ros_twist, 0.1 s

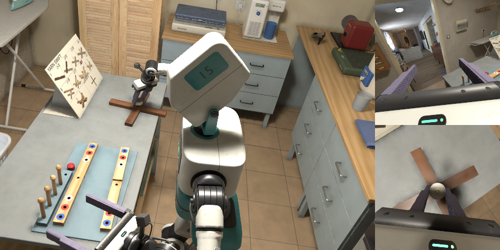R 357 -630 61, 23 -25 -94, -73 -68 0, 46. L 417 404 406, 90 -44 -7, -44 -89 -10, 128. Base. Camera 223 953 1151, -7 -79 -61, -99 -1 13

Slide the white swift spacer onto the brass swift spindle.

right_twist: {linear: {x: -0.005, y: 0.001, z: -0.059}, angular: {x: 0.00, y: 0.00, z: 0.00}}
right_gripper: {position: 0.036}
left_twist: {linear: {x: 0.000, y: 0.000, z: 0.000}, angular: {x: 0.00, y: 0.00, z: 0.00}}
left_gripper: {position: 0.128}
cmd_vel: {linear: {x: 0.000, y: 0.000}, angular: {z: 0.00}}
